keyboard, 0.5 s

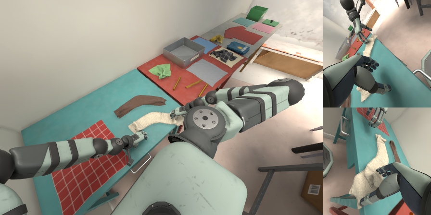R 114 656 325, 2 100 0, -99 2 13, 81, tips 12 -9 104, 18 85 106, 3 88 105, -11 88 103. L -120 640 159, -2 100 0, -69 -1 -72, 59, tips 13 -4 104, 17 -75 105, 3 -75 105, -10 -75 102. Base. Head -52 58. Camera 1491, 0 85 53, 100 0 0

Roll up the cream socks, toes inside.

R> d4 f14 i1 j7
